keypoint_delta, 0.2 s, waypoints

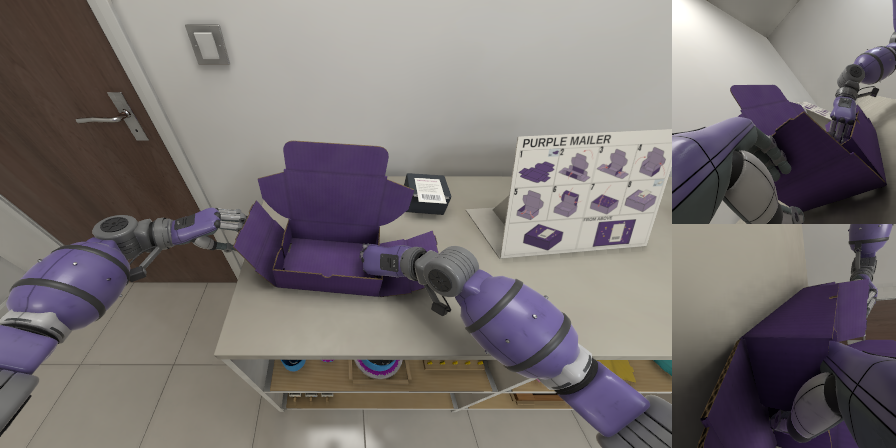R 100 503 369, 4 69 73, -100 2 3, 0, tips 16 39 124, 21 51 126, 3 51 125, -12 49 122. L -221 437 371, 63 74 23, -70 67 -24, 39, tips 15 -20 124, 21 -74 125, 4 -74 125, -13 -74 122. Base. Head 0 46. Camera 523, 0 72 70, 100 0 0

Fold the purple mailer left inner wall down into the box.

R502513498501496505501496505t503528487i499483493m501494497r500497499 L514501500517492500516477497t500502500i500499500m500496500r500499500 B500500500 E500500
